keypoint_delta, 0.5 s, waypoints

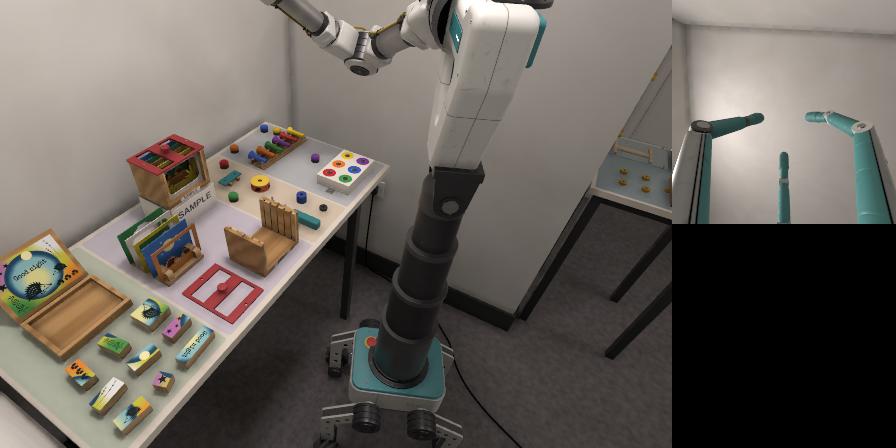R -262 88 761, -51 -24 -83, 20 90 -38, 73, tips 0 -41 200, 38 22 200, -38 22 200. Base. Camera 1595, 3 68 74, 100 -4 0

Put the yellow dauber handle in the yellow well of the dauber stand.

R524587572432516621441366581t500516500i486492500m515491500 B500500500
